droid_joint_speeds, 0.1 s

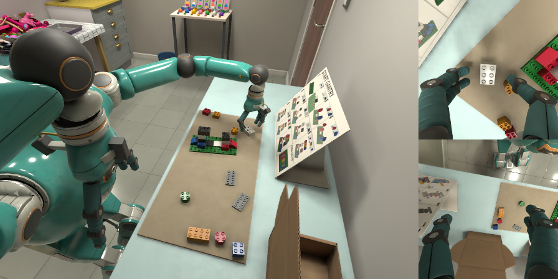R joints 13 131 64 111 -38 106 152, 311 -231 1117, 0 0 -100, 0 100 0, 126, tips 0 -75 146, 12 74 147, -12 74 147. L joints 108 65 -67 67 -89 94 -121, 641 314 855, 2 1 -100, -84 -54 -2, 66, tips 0 42 145, 12 -40 147, -12 -41 146. Torso joints 351. Base. Camera 475 -449 1454, -1 74 -67, 100 3 2

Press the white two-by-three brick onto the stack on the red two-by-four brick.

[0.00, 0.00, 0.00, 0.00, 0.00, 0.00, 0.00, 0.00, 0.000, 0.000, 0.000, 0.000, 0.000, 0.000, 0.000, 0.000, 0.000, 0.00, 0.00, 0.00, 0.00, 0.00, 0.00, 0.00, 0.48, 0.000, 0.000, 0.000, 0.000, 0.000, 0.000, 0.000, 0.000, 0.000, 0.000, 0.000, 0.000, 0.00]
